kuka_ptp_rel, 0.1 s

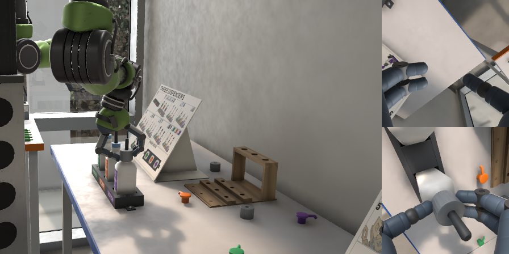R joints -41 -30 117 19 -94 72, 230 -106 125, 29 -18 -94, 81 -48 35, 29, tips 0 -23 128, 12 21 130, -12 24 131. L joints 18 -7 117 -42 -107 -102, 367 386 242, 0 0 -100, -34 94 0, 45, tips 0 32 130, 12 -31 131, -12 -31 131. Torso joints 817. Base. Camera -479 -1051 464, 69 69 -20, 71 -70 5

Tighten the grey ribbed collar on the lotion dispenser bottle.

R: PTP_REL {A1 -0.28, A2 0.13, A3 -0.08, A4 -0.95, A5 4.20, A6 11.46}
R: GRIP(14.0)
L: GRIP(45.2)
